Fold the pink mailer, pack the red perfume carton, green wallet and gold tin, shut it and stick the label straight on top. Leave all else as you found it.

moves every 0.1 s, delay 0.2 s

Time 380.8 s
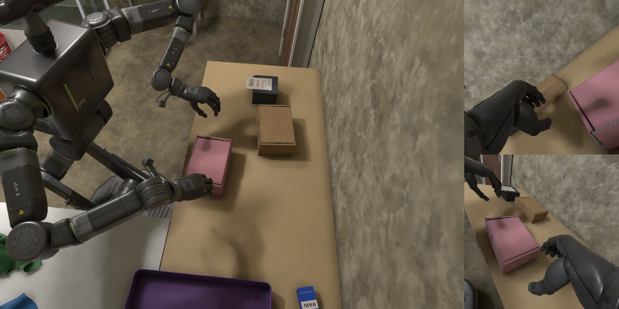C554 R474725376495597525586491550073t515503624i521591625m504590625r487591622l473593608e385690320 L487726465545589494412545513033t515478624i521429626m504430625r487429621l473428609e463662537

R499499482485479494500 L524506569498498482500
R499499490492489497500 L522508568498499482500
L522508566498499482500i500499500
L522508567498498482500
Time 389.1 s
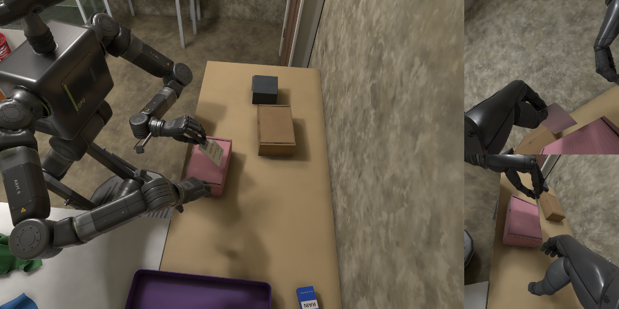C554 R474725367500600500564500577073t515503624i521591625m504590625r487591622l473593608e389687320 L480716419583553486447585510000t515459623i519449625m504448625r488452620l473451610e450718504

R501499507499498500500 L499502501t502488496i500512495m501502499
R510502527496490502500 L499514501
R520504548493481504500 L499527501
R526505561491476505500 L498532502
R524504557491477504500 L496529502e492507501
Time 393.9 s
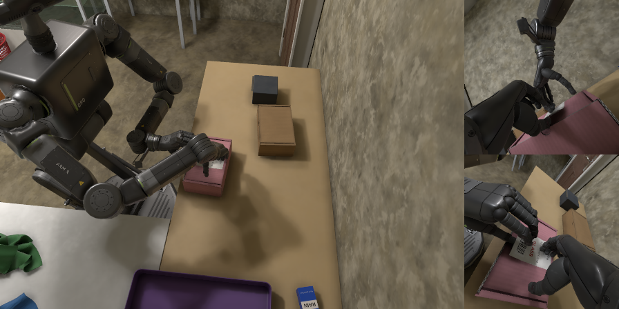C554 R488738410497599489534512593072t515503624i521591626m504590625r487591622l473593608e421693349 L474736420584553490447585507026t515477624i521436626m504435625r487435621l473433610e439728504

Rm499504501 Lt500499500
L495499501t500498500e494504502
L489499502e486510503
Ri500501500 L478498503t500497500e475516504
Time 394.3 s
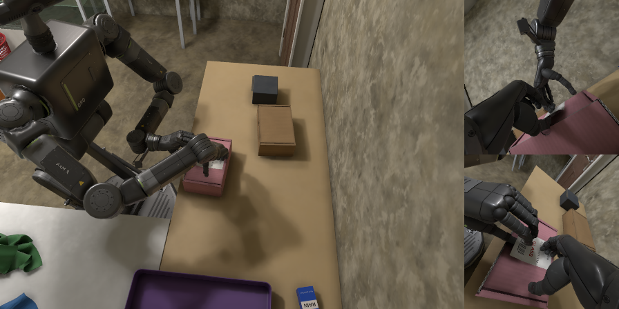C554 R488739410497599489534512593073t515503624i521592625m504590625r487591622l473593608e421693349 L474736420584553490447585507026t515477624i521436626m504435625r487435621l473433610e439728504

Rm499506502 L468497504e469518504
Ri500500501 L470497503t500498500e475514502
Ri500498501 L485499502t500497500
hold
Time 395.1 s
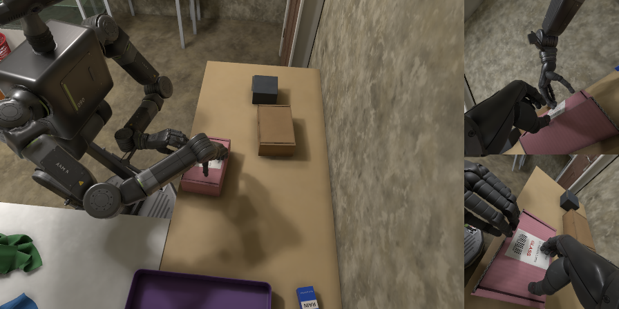C554 R487738410497599489533512594072t515503624i521590625m504590625r487591622l473593608e421693349 L462736422584553490447585507020t515471624i521436626m504435625r487435621l473433610e428734505

L502500500
Ri500500501m499507502
L502500500
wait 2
L499487506500501501500
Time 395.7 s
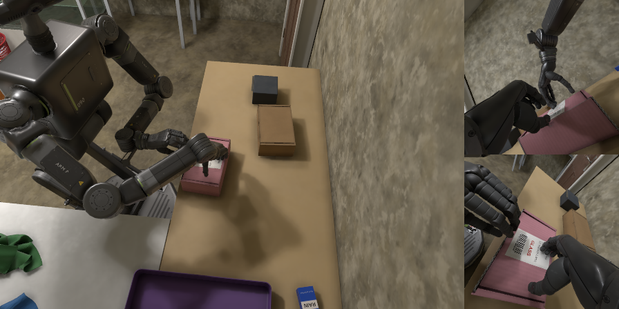C554 R487738410497599489533512594072t515503624i521591626m504590625r487591622l473593608e421693349 L463736422584553490447585507020t515471624i521436626m504435625r487435621l473433610e428734505

R500505498 L499475514501503504500e495500516
R500497498498501502500 L509474528503506509500
R499490498m499507501 L520482541504509514500
R493490501498501501500 L528486548505510515500
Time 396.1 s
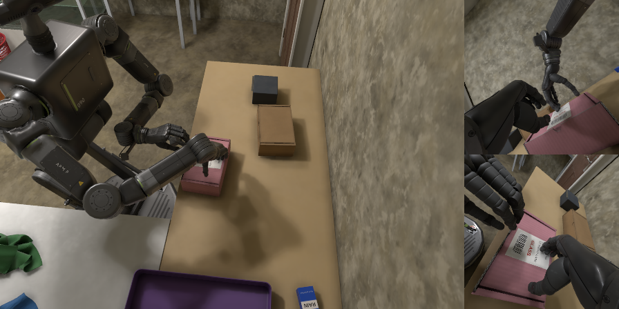C554 R487738410497599489533512594072t515503624i521590626m504590626r487591622l473593608e421693349 L462731424583555489446583508020t515471624i521436626m504435625r487435621l473433610e428734508

R485494503499501500500m500497499e494497490 L528487549505511516500e520457567
R478499504m501494499e491500488 L526487548505511516500e518447568
R478501502m501495499 L526487547505511516500e513437568
R485507502 L526488547506511517500e504429565
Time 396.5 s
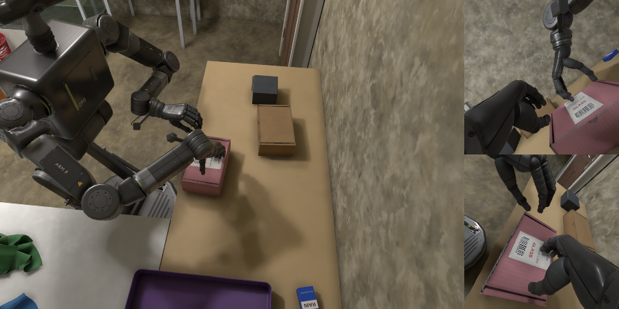C554 R485736410496599487534514593075t515503624i521590626m503596627r487591622l473593608e420692347 L472726441568571483432570522020t515471624i521436626m504435625r487435621l473433610e433724531

R493513500 L527488547506511517500e496422561
R498511500 L526488547506511517500
R499503499 L525489545505510516500
R499496498 L517492529503506511500
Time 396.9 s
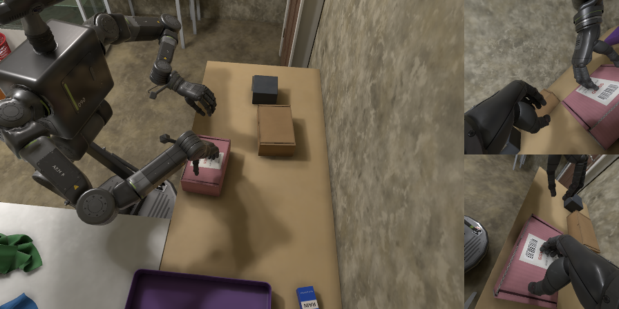C554 R479738411496599487535514593073t515503624i521590626m504591625r487591622l473593608e417693344 L482722459548586480423551538020t515471624i521436626m504435625r487435621l473433610e436697557

R496489499 L507496511
R483489502 L500499500
R471496503
R474507503
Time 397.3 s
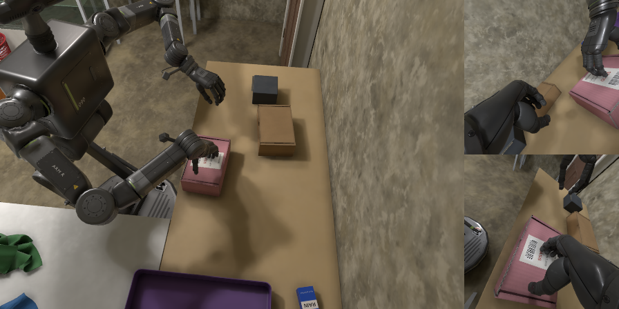C554 R478736411496599487535513593073t515503624i521590626m504591625r487591622l473593608e417693344 L489719471532593481420537547020t515471624i521436626m504435625r487435621l473433610e431678568

R488512501
R498510500
R500502500
R500489499
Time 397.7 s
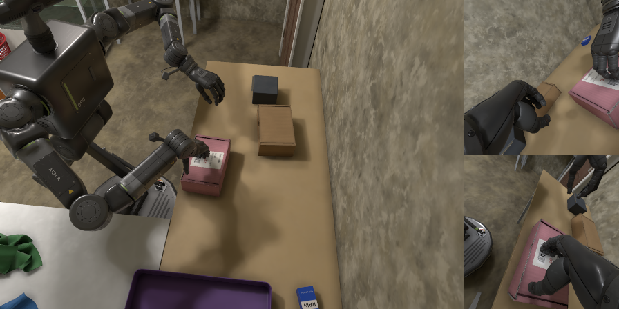C554 R471739413496599487535513593072t515503624i521590626m504590625r487591622l473593608e413695341 L488719471532593481420538547020t515471624i521436626m504435625r487435621l473433610e431678568

R499475495500501500500
R499467476501506499500
R497471453503512498500
R496475439504515498500
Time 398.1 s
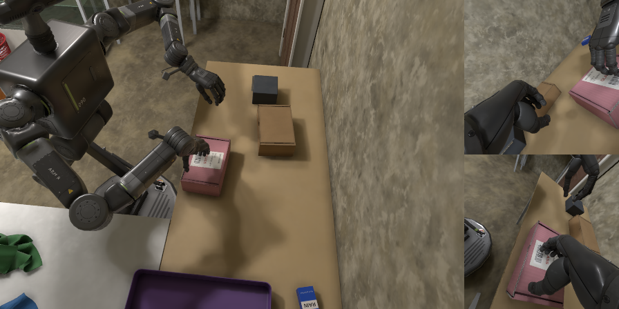C554 R471733412496599487535513593072t515503624i521590626m504591626r487591622l473593608e413693340 L489719471532593481420537547020t515471624i521436626m504435625r487435621l473433610e431678568

R496476437505516498500e461485464
R496476438505516498500
R497476439504516497500
R497477440504515497500
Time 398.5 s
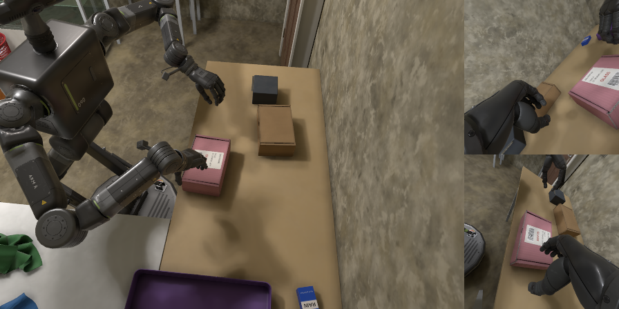C554 R469723389497600494554507584073t515503624i521590626m504591626r487591622l473593608e401688327 L488719471532593481420537547020t515471624i521436626m504435625r487435621l473433610e431679568

R497478443503514498500
R497485462502509499500
R498493484
R500499498500501500500
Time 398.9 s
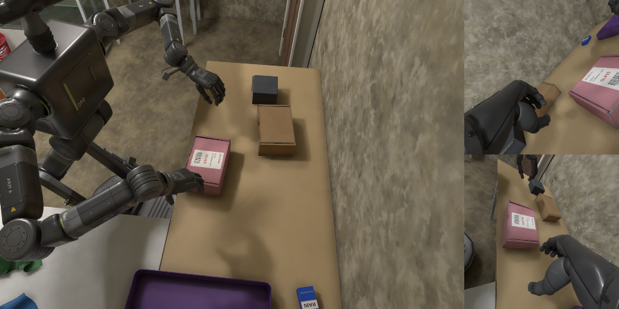C554 R468714366500600499570500571073t515503624i521590626m504591626r487591622l473593608e385683317 L488719471532593481420537547020t515471624i521436626m504435625r487435621l473433610e431678568

hold
hold
hold
hold
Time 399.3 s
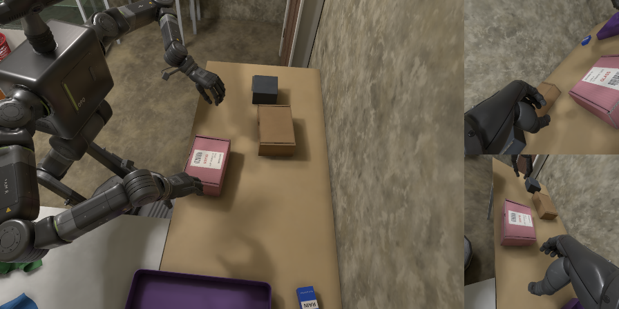C554 R468714364500600500571500570073t515503624i521590626m504591626r487591622l473593608e383682316 L488719471532593481420537547020t515471624i521436626m504435625r487435621l473433610e431678568

L498499499
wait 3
Lt500506500i500494500m500495500r500495500l500494500
Lt500511500i500489500m500489500r500489500l500489500
Lt500516500i500484500m500486500r500488501l500485500
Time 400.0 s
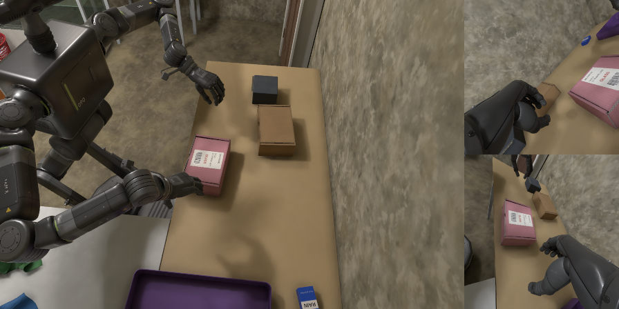C554 R468714364500600499571500570073t515503624i521590626m504591626r487591622l473593608e383682316 L488719471532593481420537547020t515471624i521436626m504435625r487435621l473433610e431678568

Lt500517500i500483500m500485500r500487501l500483499
Lt500513500i500487500m500487500r500486500l500488499
hold
Ll500498500
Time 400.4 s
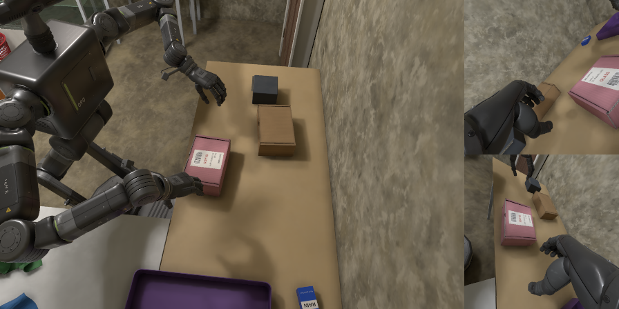C554 R468714364500600499571500570073t515503624i521590626m504591626r487591622l473593608e383682316 L488719471532593481420537547052t515487625i521419626m504420625r487421622l473416610e431678568

hold
hold
hold
hold
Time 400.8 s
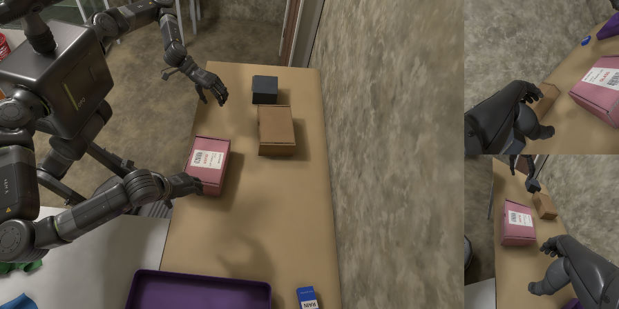C554 R468714364500600499571500570073t515503624i521590626m504591626r487591622l473593608e383682316 L488719471532593481420537547067t515494625i521412626m504412625r487411622l472409609e431678568

hold
hold
hold
hold
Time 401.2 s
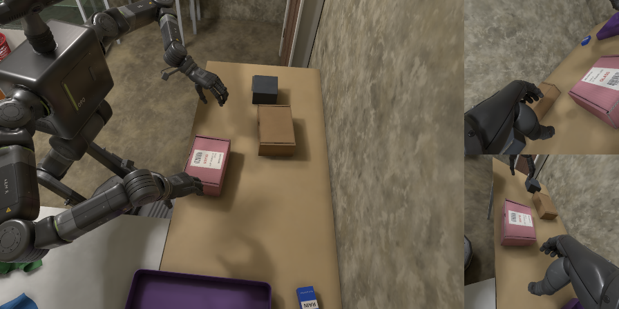C554 R468714364500600499571500570073t515503624i521590626m504591626r487591622l473593608e383682316 L488719471532593481420537547067t515494625i521412626m504412625r487411622l473409609e431678568

hold
hold
hold
hold
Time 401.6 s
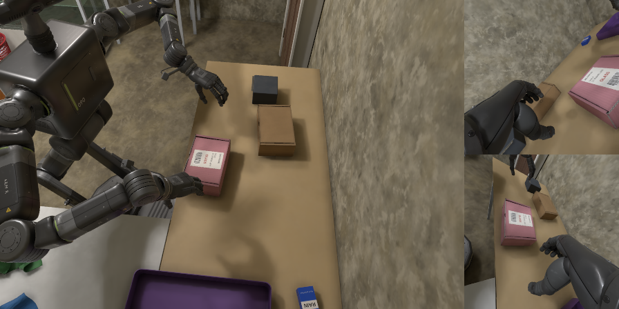C554 R468714364500600499571500570073t515503624i521590626m504591626r487591622l473593608e383682316 L488719471532593481420537547067t515494625i521412626m504412625r487411622l473409609e431678568

done
